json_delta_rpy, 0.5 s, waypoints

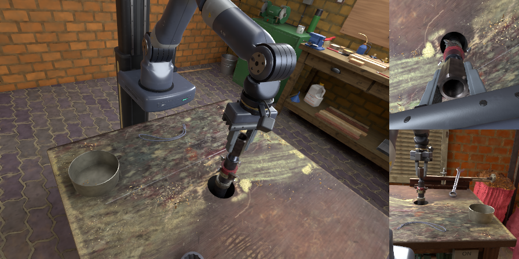R 622 -105 174, 0 0 -100, -37 -93 0, 35. Camera 822 -488 529, -54 57 -62, 62 77 16

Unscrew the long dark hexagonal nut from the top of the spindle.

{"arm": {"position": {"x": 0.4, "y": -1.1, "z": 0.2}, "rotation": {"roll": 0.0, "pitch": 0.1, "yaw": 0.1}, "grip": 0.45}}
